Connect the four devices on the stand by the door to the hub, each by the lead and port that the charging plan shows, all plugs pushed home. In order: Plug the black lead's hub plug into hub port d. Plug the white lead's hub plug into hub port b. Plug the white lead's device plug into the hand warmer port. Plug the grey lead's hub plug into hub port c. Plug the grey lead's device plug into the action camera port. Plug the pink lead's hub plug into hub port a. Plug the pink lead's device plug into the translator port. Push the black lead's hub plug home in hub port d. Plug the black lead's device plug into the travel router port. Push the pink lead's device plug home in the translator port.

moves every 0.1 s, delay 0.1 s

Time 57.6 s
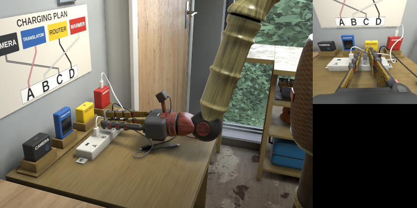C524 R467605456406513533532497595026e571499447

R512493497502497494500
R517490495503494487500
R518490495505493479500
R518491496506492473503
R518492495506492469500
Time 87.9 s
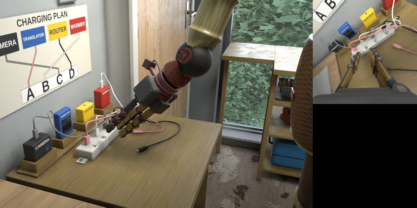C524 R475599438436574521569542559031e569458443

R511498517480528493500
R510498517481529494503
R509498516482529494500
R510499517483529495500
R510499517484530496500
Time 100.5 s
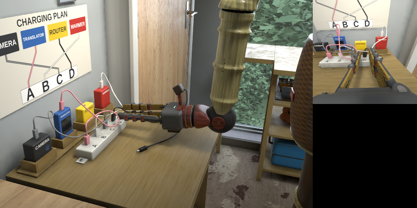C524 R478603466406512533533500594028e561491448

hold
hold
R495500503500500501500
R490502504500501502500
R488501505500501502500
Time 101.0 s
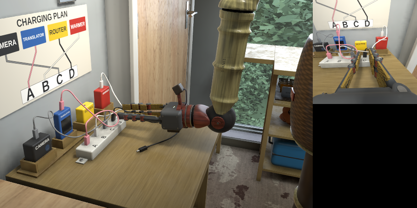C524 R478603466406512533533500594028e560492449

R489499504
R491497504
R494497503
hold
hold
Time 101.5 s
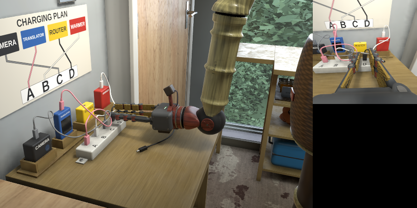C524 R472604468406510534534500594028e558494451

R501499501500500500490
R500498501500500500490
R500498501500500500490
R501498501
R501498501500500500475
hold
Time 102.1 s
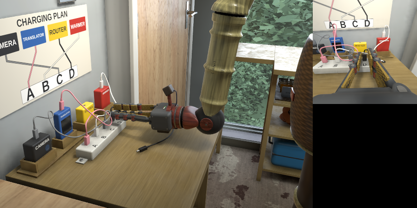C524 R471604468406510533534500594019e558494451

hold
hold
hold
hold
hold
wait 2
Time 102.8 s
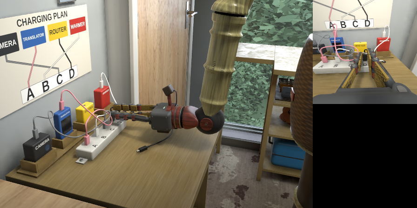C524 R471604468406510533533500594016e558494451

hold
hold
hold
hold
R501499501
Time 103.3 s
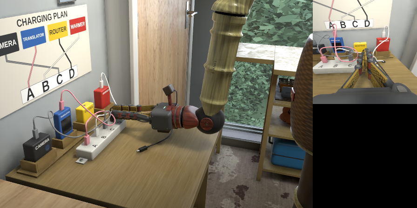C524 R471604468406510534534500594000e558494451

hold
hold
R503498500499500499500
R504498499499500498530
hold
R502497500
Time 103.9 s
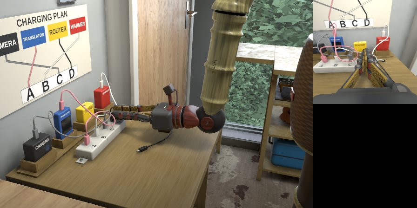C524 R472604468407512533534500594000e559493451

hold
hold
hold
hold
hold
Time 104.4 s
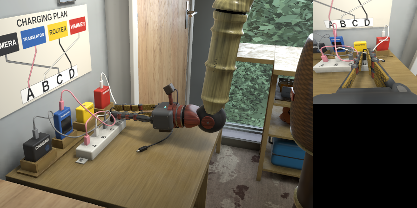C524 R472604468407512533534500594014e559493451

hold
hold
hold
R500498500499500498500
R500497500498500495500
R497496501498499494500
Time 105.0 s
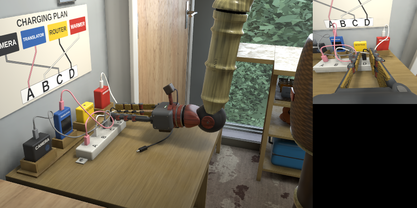C524 R472604468407513533534500594030e559492451

R495497503498499494500
R494497503498500496500
R495498502
hold
hold
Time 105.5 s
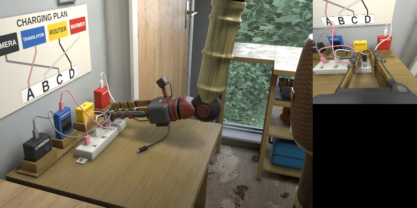C524 R469603468408522532533500594030e558486452

hold
hold
hold
R501498501500500500490
R501498501500500500490
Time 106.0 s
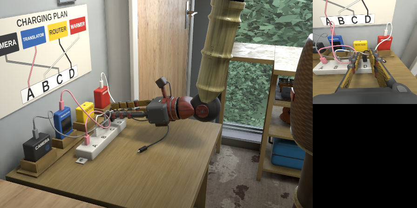C524 R469603468408522532533500594030e558486452

R501498501500500500490
hold
R501498501500500500490
R501498501500500500490
R501498501500500500491
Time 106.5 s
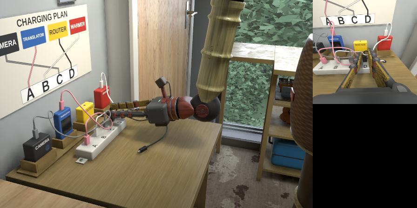C524 R469603468408522532533500594018e558486453

R501498501500500500492
R501498501500500500492
R501498501500500500492
hold
hold
R503499500502501508500
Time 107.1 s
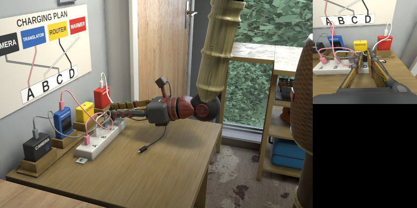C524 R469603468408522532533500594015e558486453

R505500499505501514500
R504500499504501511500
hold
R501501501
R501502501
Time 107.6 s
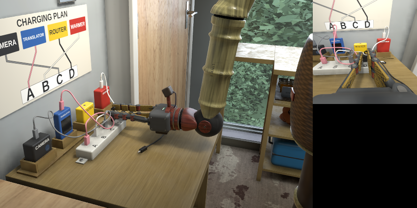C524 R470604468406508534534500594015e558496451

R501504501500500499500
R502506501499500498500
R502507501
R502508501499500498500
hold
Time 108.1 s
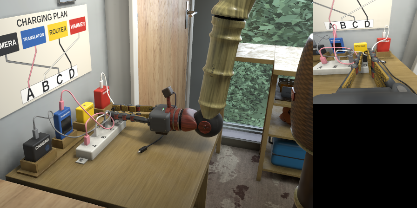C524 R470604468406508534534500594015e558497451

hold
R502504501500499498500
R502500501500499499500
R502499501
hold
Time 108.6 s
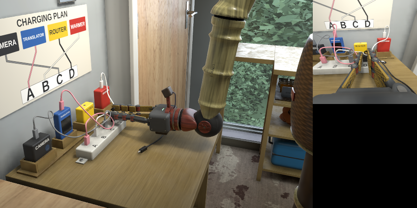C524 R470604468406508534534500594015e558497451

hold
R502498501
R502497501
R502496501
R502495501
hold
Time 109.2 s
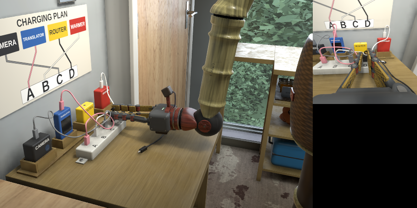C524 R470604468406509533534500594015e558496451

hold
hold
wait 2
R502494501
R501493501
hold
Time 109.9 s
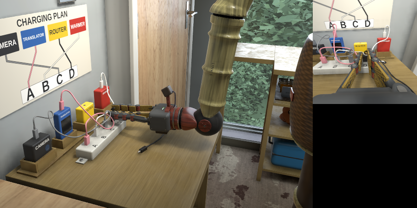C524 R470604468406509533533500594015e558495451

R501492501
hold
hold
hold
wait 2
R501492501
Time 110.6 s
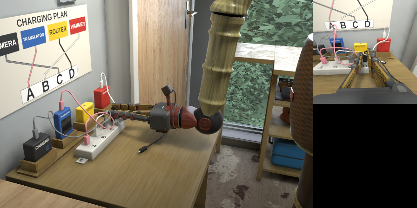C524 R470604468406509533533500594015e558494451

R501490501
R501489501
R500492500
R499495500
R500496501
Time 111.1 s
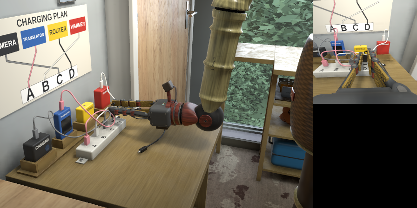C524 R470600468406508534534500594015e558492451

R501497501
hold
hold
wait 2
R501499501500500499500
R500500501500499496500
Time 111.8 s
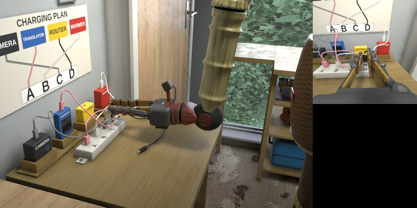C524 R470600468406509534534500594015e558492451

R500501501499499495500
R501502500
R502503500
R501503500500500499500
R502503500
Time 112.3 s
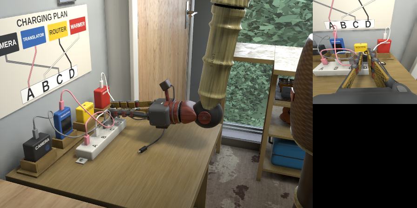C524 R470602468406513533533499594015e558490452

R502504501
R502506501499499499500
R502507500499499498500
R502508500
R502510500
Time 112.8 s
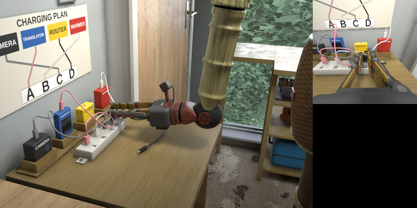C524 R470603468406514532532499595015e558491452

R502511500
R501498501500500500500
R502498500499500499500
hold
R502499500
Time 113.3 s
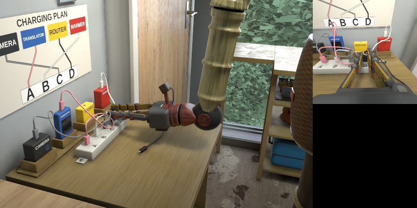C524 R470604468407514533533499594015e558492452

hold
hold
R502499500500500499511
hold
R503499500499499499500
hold
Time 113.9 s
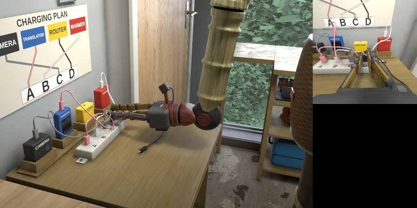C524 R470604468407515533533498594015e558492452

hold
hold
hold
R506496499498500498500
R514494496495499495500
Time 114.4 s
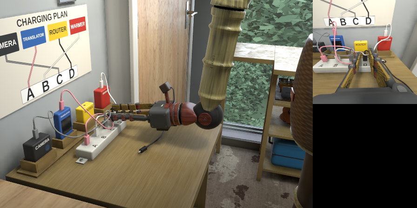C524 R470604468407516532532499595026e558491452

R518492494489499491500
R517491495481500486500
R516489495477504482500
R516488495475508481503
R515487494475512483500
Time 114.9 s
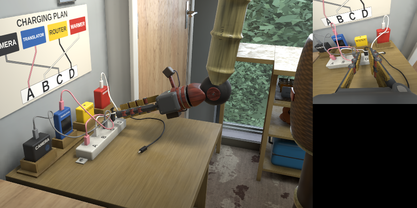C524 R478601465412541526535516592026e563471453

R513486494476516484500
R512485493478518485500
R511484492479520486504
R510485491480522487500
R508485489481523488500
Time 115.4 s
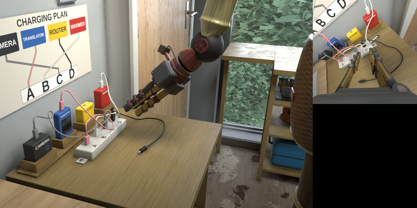C524 R485595461436573524566537565030e570447456

R508487488483522490500
R507489487486520491500
R507493486487518492500
R507497484488518493500
R508502484489517493500
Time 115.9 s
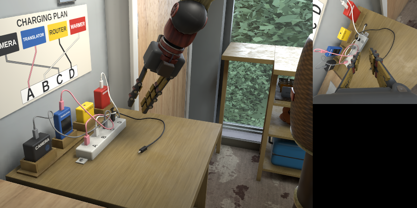C524 R488589454458589520590537523030e568436454

R507506484489517493500
R507511485488517493500
R507515486488517492500
R506518488488518492500
R506519489488519492500
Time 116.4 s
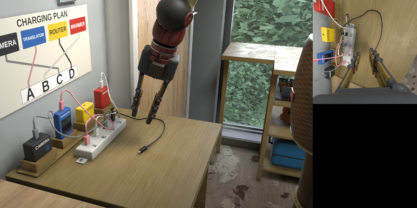C524 R492594446476596512596526486030e563437453

R506520491488519491500
R505519493487520491500
R504517495487518492500
R503513497489514494500
R503509499493509496500
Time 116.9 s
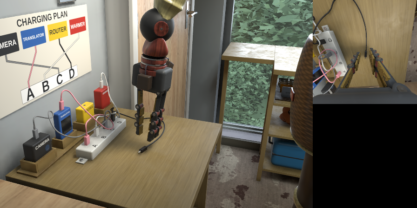C524 R494604441492600497586505450030e555446456

R501504500
R501501500
R501499500500500500500
hold
hold
